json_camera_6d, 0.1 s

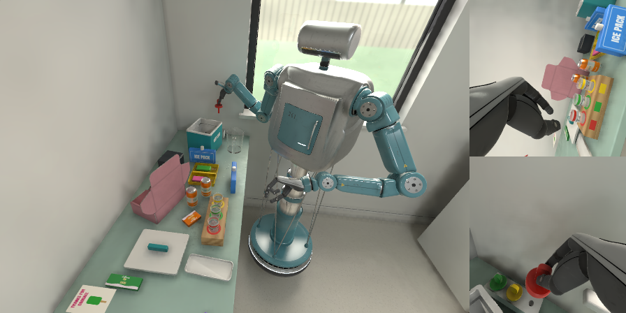R -108 -379 1495, -45 72 53, 6 -57 82, 0, tips 15 35 124, 16 55 125, 7 45 62. L 142 166 875, -66 74 14, 73 68 -8, 6, tips 15 -32 124, 16 -62 125, 6 -44 74. Base. Camera 837, 4 -82 -57
{"right": {"position": [-0.108, -0.379, 1.495], "rotation": [-0.893, -0.396, -0.214, 0.057, -0.571, 0.819], "gripper": 0.000, "thumb": [0.015, 0.035, 0.124], "index": [0.016, 0.055, 0.125], "middle": [0.007, 0.045, 0.062]}, "left": {"position": [0.142, 0.166, 0.875], "rotation": [0.152, -0.050, 0.987, 0.733, 0.676, -0.079], "gripper": 0.006, "thumb": [0.015, -0.032, 0.124], "index": [0.016, -0.062, 0.125], "middle": [0.006, -0.044, 0.074]}, "base": [0.000, 0.000, 0.000]}

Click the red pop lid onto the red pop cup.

{"right": {"position": [-0.124, -0.363, 1.447], "rotation": [-0.892, -0.328, -0.312, -0.074, -0.575, 0.815], "gripper": 0.000, "thumb": [0.018, 0.061, 0.112], "index": [0.022, 0.029, 0.112], "middle": [0.007, 0.045, 0.062]}, "left": {"position": [0.142, 0.166, 0.875], "rotation": [0.152, -0.050, 0.987, 0.732, 0.676, -0.078], "gripper": 0.007, "thumb": [0.015, -0.031, 0.125], "index": [0.016, -0.062, 0.125], "middle": [0.006, -0.043, 0.074]}, "base": [0.000, 0.000, 0.000]}
